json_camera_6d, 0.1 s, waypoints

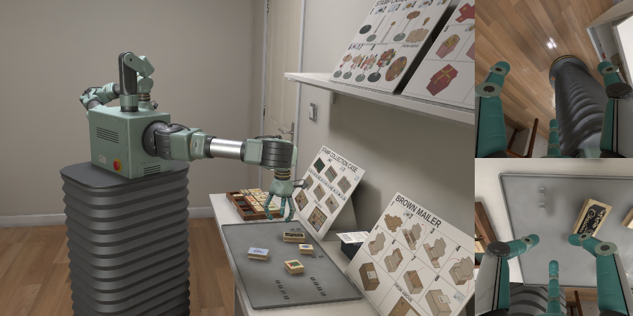R 160 216 1610, -3 96 27, -30 25 -92, 54, tips 0 -35 146, 30 17 147, -30 17 147. L -426 -116 1989, -1 97 25, 100 -1 9, 142, tips 0 82 147, 71 -41 147, -71 -41 147. Base. Camera 1507, 2 -97 -25
{"right": {"position": [0.160, 0.216, 1.610], "rotation": [0.954, 0.107, -0.280, -0.299, 0.254, -0.920], "gripper": 0.054, "thumb": [0.000, -0.035, 0.146], "index": [0.030, 0.017, 0.147], "middle": [-0.030, 0.017, 0.147]}, "left": {"position": [-0.426, -0.116, 1.989], "rotation": [-0.090, -0.248, 0.965, 0.996, -0.008, 0.091], "gripper": 0.142, "thumb": [0.000, 0.082, 0.147], "index": [0.071, -0.041, 0.147], "middle": [-0.071, -0.041, 0.147]}, "base": [0.000, 0.000, 0.000]}

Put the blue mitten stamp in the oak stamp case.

{"right": {"position": [0.195, 0.235, 1.540], "rotation": [0.991, -0.013, 0.134, 0.132, 0.258, -0.957], "gripper": 0.053, "thumb": [0.000, -0.035, 0.146], "index": [0.031, 0.017, 0.147], "middle": [-0.030, 0.017, 0.147]}, "left": {"position": [-0.426, -0.116, 1.989], "rotation": [-0.079, -0.249, 0.965, 0.997, 0.001, 0.082], "gripper": 0.142, "thumb": [0.000, 0.082, 0.147], "index": [0.071, -0.041, 0.147], "middle": [-0.071, -0.041, 0.147]}, "base": [0.000, 0.000, 0.001]}
